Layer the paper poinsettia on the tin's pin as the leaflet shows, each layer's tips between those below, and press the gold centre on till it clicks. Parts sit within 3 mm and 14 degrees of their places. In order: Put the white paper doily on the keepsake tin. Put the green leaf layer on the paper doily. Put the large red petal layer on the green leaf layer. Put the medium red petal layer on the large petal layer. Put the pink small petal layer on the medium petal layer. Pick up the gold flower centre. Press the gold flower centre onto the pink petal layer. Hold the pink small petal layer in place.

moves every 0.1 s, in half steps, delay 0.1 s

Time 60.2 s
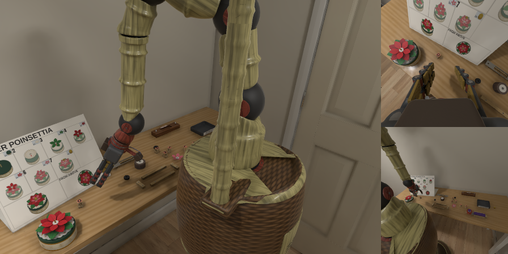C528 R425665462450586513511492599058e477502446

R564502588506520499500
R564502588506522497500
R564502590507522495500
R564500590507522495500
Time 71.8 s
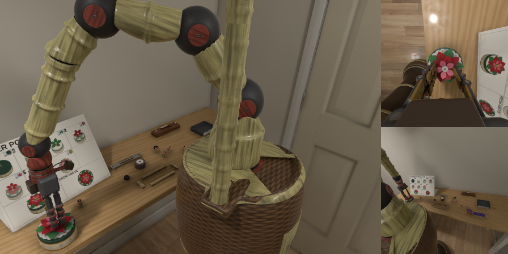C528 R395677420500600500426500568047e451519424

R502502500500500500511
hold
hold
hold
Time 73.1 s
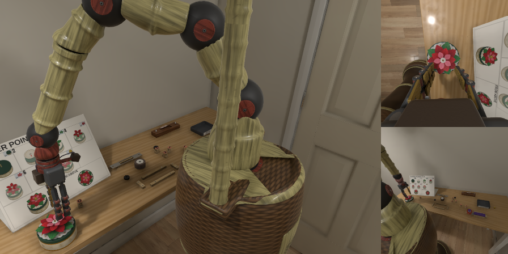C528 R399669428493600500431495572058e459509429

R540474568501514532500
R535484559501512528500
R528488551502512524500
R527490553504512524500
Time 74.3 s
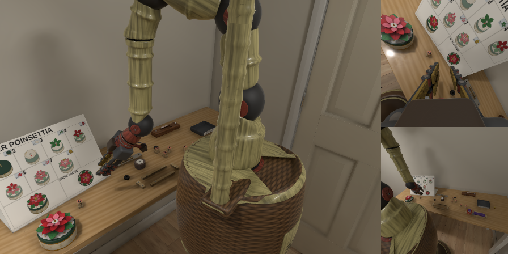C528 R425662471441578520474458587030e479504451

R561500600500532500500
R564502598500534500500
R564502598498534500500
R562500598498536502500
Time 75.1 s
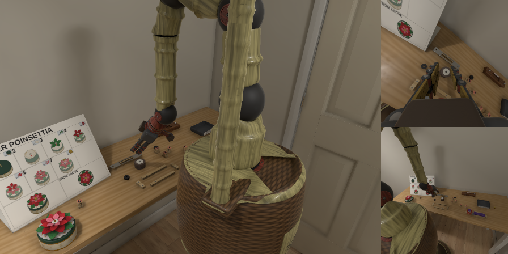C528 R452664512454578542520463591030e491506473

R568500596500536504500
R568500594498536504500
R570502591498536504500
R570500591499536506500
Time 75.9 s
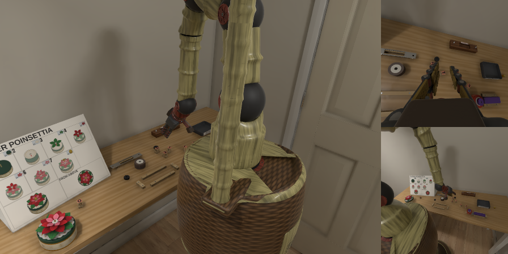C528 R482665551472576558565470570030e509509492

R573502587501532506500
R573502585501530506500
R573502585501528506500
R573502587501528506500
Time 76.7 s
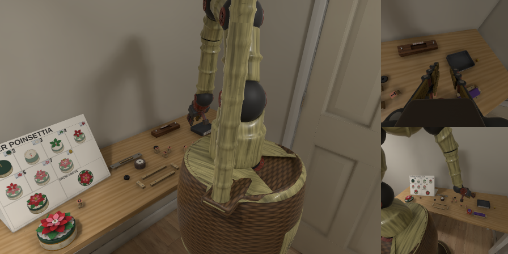C528 R515668591490575566591480537030e528518509

R560504574476516498500
R551504561468512497500
R538500548472510498500
R533500537476506498500
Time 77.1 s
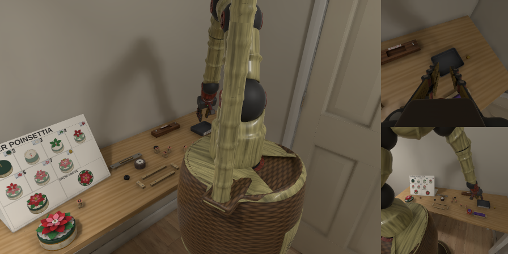C528 R526670605496585552594485532030e532520515

R533502535476506498500
R540504544472508498500
R548508552466508497500
R547508556464508499500
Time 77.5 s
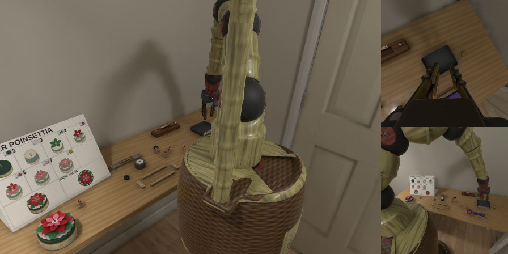C528 R534672614499594534595490530030e536524522

R545510554464506499500
R544512550468506499500
R540514550472506499500
R540518546480506500500
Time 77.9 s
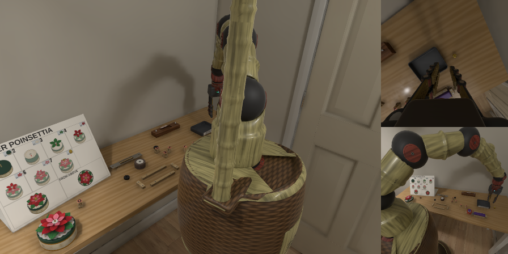C528 R544675627500600507596498527030e541541534

R538526544490506501500
R529530533498504500500
R518530518
R505518507
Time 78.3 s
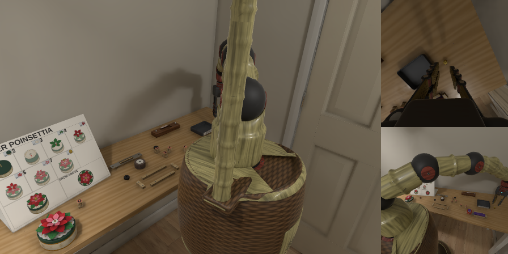C528 R552682636500600499597501523030e546567541

hold
R500496498
hold
R500496496500502500500
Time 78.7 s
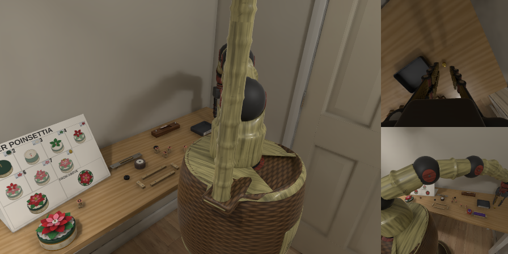C528 R552684636500600500597500524030e546569541

R500496496
R501500494500496500496
R501510492500482500500
R499522492502470500500
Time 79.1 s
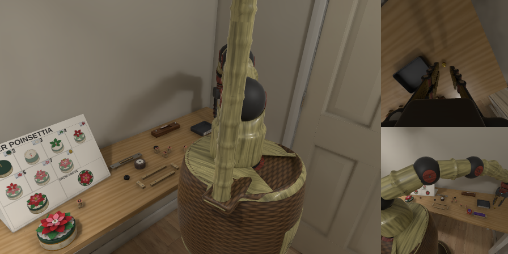C528 R552684636500600499597500526030e546569541

R499528492502464500500
R499528494500466500500
R500526496500480500500e499566494
R501526494
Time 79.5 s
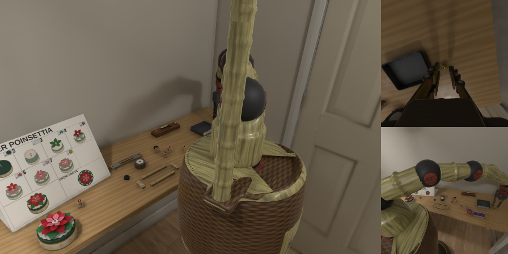C528 R551691636500600499587500548026e546574541

R501518494
R500506498
R501502494
hold
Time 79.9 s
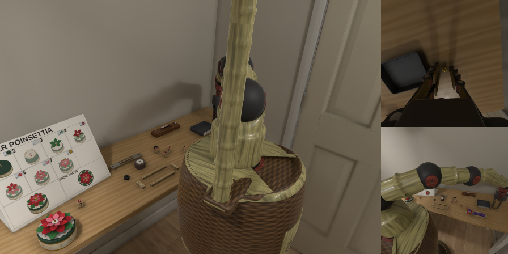C528 R551696636500600499587500549026e546581541

hold
R500494496502500500474
hold
hold
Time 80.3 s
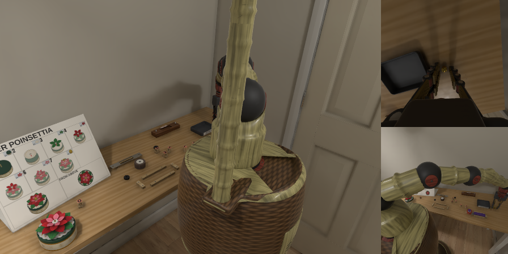C528 R552696636500600500587500549026e546581541

hold
hold
hold
hold
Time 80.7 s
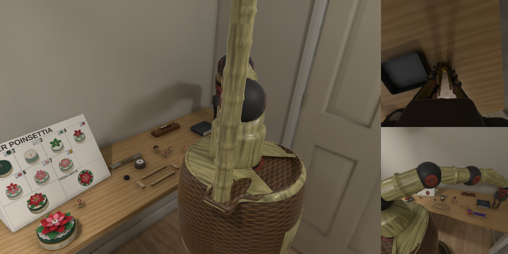C528 R552696636500600500587500549014e546581541

hold
hold
R501492494
R501484494
R501468494
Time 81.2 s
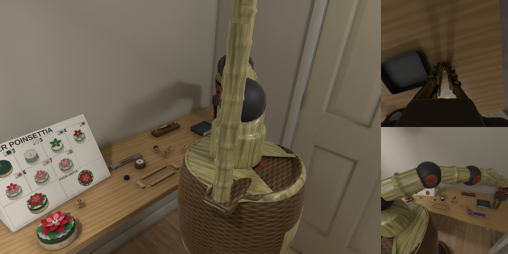C528 R552695636500600500587500549013e546579541

R501452494
R500442496
R500446496
R501468494
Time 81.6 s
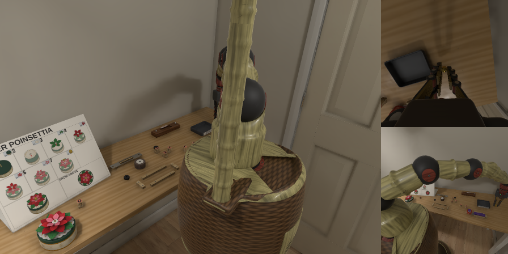C528 R552686636500600501587500549013e546571540

hold
R500498496
hold
R497492492
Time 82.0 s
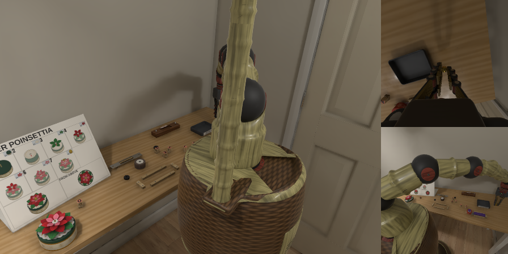C528 R552684636500600500587500549013e546569540

R490478481
R479466466500498500500
R467462445500494500500
R454468426498492500500
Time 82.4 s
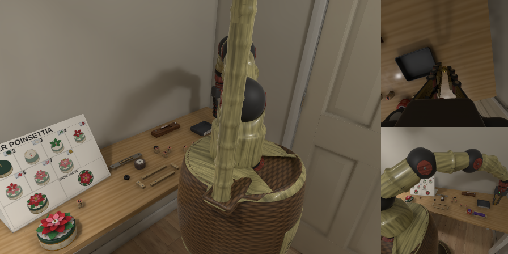C528 R547679629500600500586500551013e543556537

R445472415498492500500
R442474410498492500500
R440478408498490502500
R440480408498488502500
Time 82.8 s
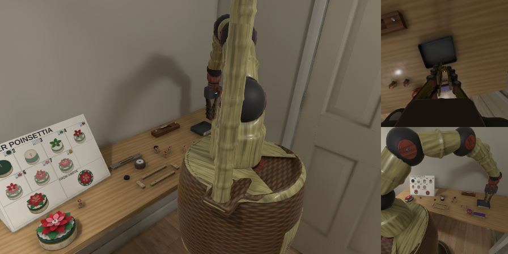C528 R536675613500600501583499556013e538541531

R440482408498488500500
R440482408498488500500
R440484406498488502500
R440484406498488502500
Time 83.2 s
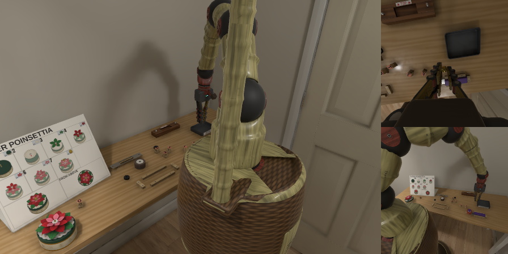C528 R520671591500600501577499564013e529524520

R440484408498486500500
R440486408498484500500
R440488408498484502500
R440488406498484502500
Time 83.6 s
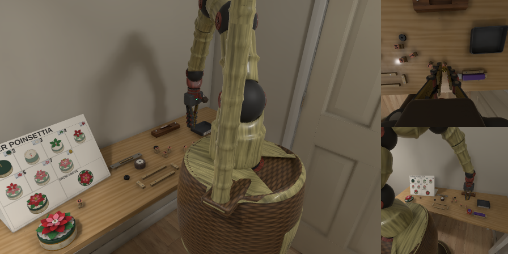C528 R508669574500600500570499571013e522517513

R440486406498482500500
R440486406498482500500
R440486408498480502500
R440490406498478502500
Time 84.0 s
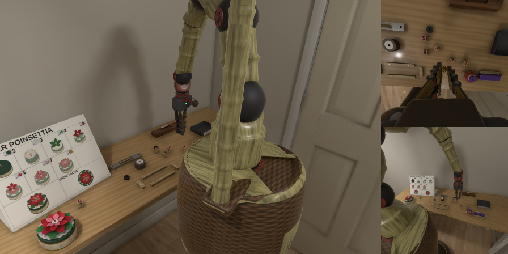C528 R494667554501600500560499580013e514509502

R440494406500478502500
R440500406498478502500
R438502408498476502500
R436502410498474502500
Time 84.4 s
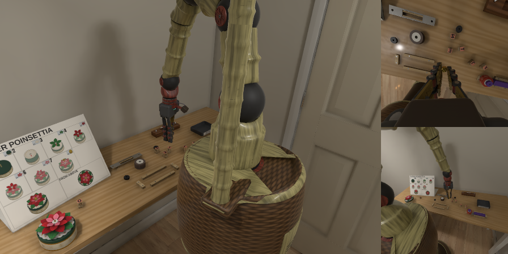C528 R481666534500600500546500589013e506505492

R434502410498474500500
R434500410500474502500
R436498410500472502500
R436498410498470502500
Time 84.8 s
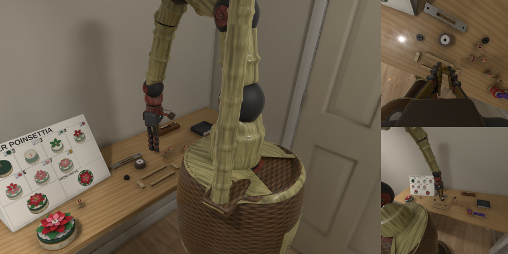C528 R466667514501600501527499596013e496503482

R436498410498470502500
R436500410498472502500
R434500412498472502500
R434498412498470502500
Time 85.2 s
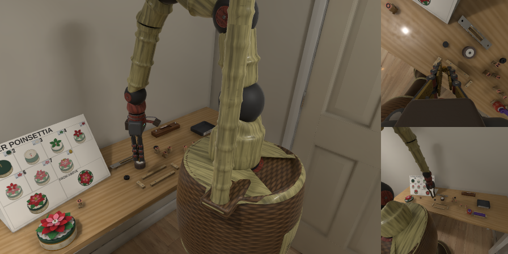C528 R451668495501600501505499600013e487503471

R436498412498470502500
R436498412498472502500
R436498412498472502500
R436500412496474502500
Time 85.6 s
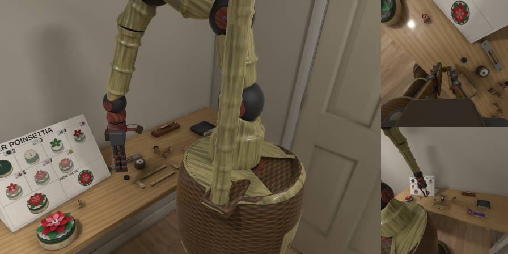C528 R435668473501600501481499598013e476504456

R436500412496474502500
R434498412498474502500
R434498412498476502500
R436500410498476502500
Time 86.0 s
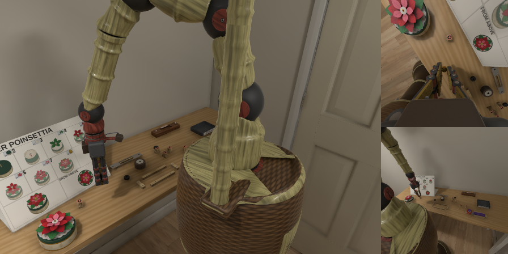C528 R420668454501600501463500593013e469507444

R436502412498478502500
R436502412498478502500
R435502414498480502500
R437502418498482502500
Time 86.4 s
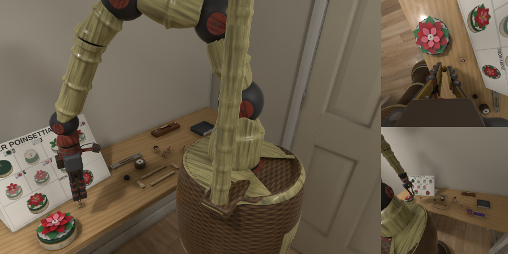C528 R408670437501600500449500586013e463510435

R446504427498484502500
R457506440498488502500
R470506457498492502500
R478508472498494502500
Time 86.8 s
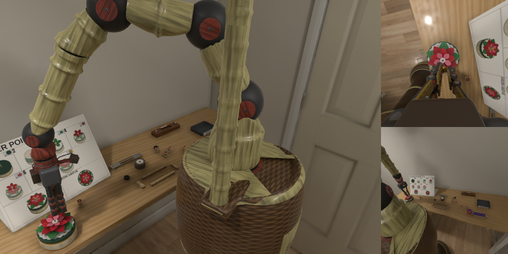C528 R396671422501600500441500580013e458515426

R489504487
hold
hold
hold
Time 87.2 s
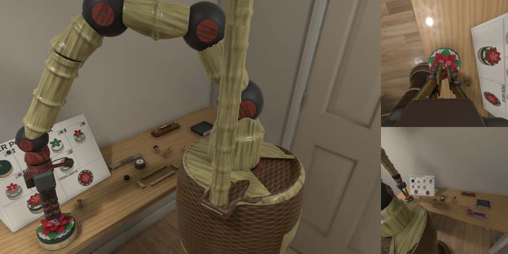C528 R394673420500600499439501579013e456518424

R504500502
R506504503
R506508503
R504510500
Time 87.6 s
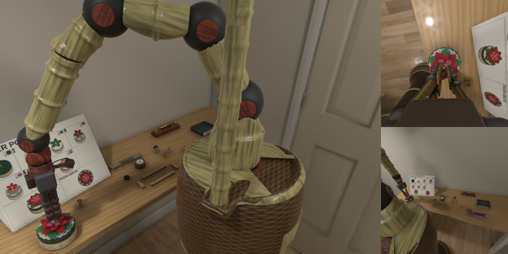C528 R394674420500600499439501579013e456518425

R502508500
R502506500
R502504500
R504502500
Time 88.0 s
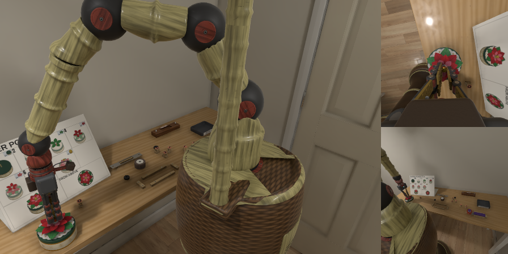C528 R394676420500600499439501579013e454520424

R504502500
hold
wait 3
R504502500
R502506500
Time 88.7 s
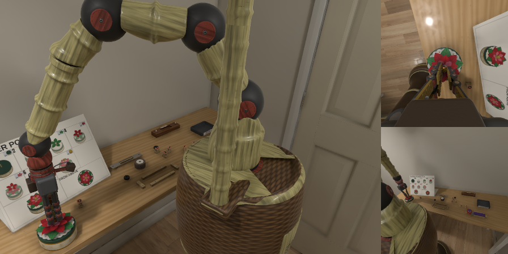C528 R394677420500600499439500579013e454521424

R502510500
R502512500
R504514500
R504510500
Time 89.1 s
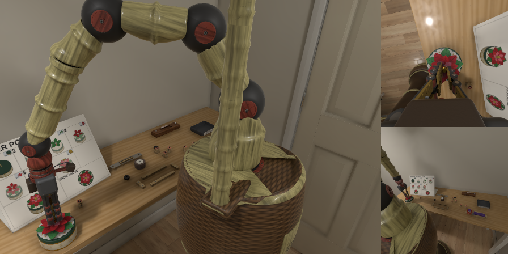C528 R394677420500600499439500579013e454521424

R504506500
R504502500
R504496500
R504492500
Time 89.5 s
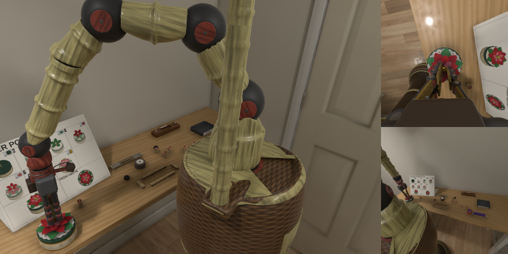C528 R394677420500600499439500579013e454521424

hold
hold
hold
hold
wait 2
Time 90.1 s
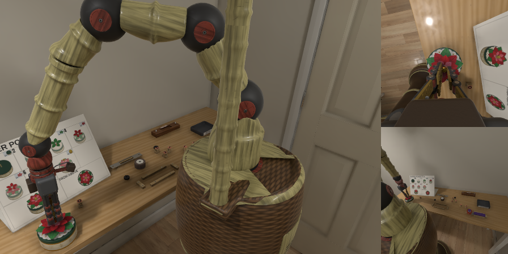C528 R394677420500600499439500579013e454521424

R504496500
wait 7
R502496500500500500516
hold
hold
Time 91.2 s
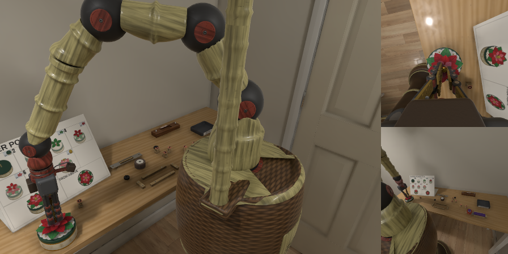C528 R394677420500600499439500579013e454521424

hold
hold
hold
R504496500500500500540
